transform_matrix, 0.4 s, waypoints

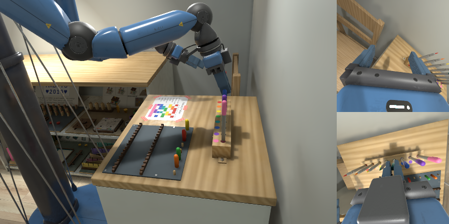R 667 28 965, 34 0 -94, -1 -100 -1, 11. L 550 309 950, 82 18 -54, 38 -88 29, 94. Base. Camera 676 -674 1273, -24 85 -48, 97 22 -9
right matrix: 0.940 -0.010 0.342 0.667 -0.011 -1.000 0.001 0.028 0.342 -0.005 -0.940 0.965; gripper: 0.011
left matrix: 0.424 0.383 0.821 0.550 0.446 -0.877 0.179 0.309 0.788 0.290 -0.543 0.950; gripper: 0.094
base: 0.000 0.000 0.000

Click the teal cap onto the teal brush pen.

right matrix: 0.940 -0.010 0.342 0.667 -0.011 -1.000 0.001 0.028 0.342 -0.005 -0.940 0.974; gripper: 0.000
left matrix: 0.424 0.383 0.821 0.551 0.446 -0.877 0.179 0.309 0.788 0.290 -0.543 0.950
